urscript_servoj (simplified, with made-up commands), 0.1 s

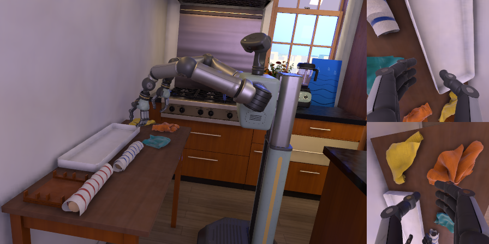R joints 117 35 -115 93 -72 10 -34, 630 -221 152, 23 1 -97, -97 -1 -23, 31, tips 0 -25 145, 23 23 146, 0 23 147, -23 23 146. L joints 111 4 -119 66 -64 15 -48, 701 38 119, 28 0 -96, 89 -38 26, 48, tips 0 34 145, 23 -32 147, 0 -32 147, -23 -32 147. Torso joints 685. Base. Camera 258 1464 545, 11 -96 -27, -99 -14 8
right: servoj([2.0434, 0.6152, -2.0033, 1.6187, -1.2616, 0.1802, -0.5863])
right: rq_move(193)
right: set_thumb([0.000, -0.025, 0.145])
right: set_index([0.023, 0.023, 0.146])
right: set_middle([0.000, 0.023, 0.147])
right: set_ring([-0.023, 0.023, 0.146])
left: servoj([1.9297, 0.0700, -2.0814, 1.1457, -1.1257, 0.2700, -0.8373])
left: rq_move(157)
left: set_thumb([0.000, 0.034, 0.145])
left: set_index([0.023, -0.032, 0.147])
left: set_middle([0.000, -0.032, 0.147])
left: set_ring([-0.023, -0.032, 0.147])
set_torso([0.685])
set_base([0.000, 0.000, 0.0000])

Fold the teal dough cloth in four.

right: servoj([2.0422, 0.6142, -2.0040, 1.6152, -1.2609, 0.1810, -0.5883])
right: set_middle([0.000, 0.023, 0.146])
right: set_ring([-0.023, 0.024, 0.146])
left: servoj([1.9172, 0.0542, -2.0834, 1.1200, -1.1427, 0.3028, -0.8404])
left: rq_move(156)
left: set_thumb([0.000, 0.035, 0.145])
left: set_middle([0.000, -0.033, 0.146])
set_base([0.000, 0.000, 0.0001])
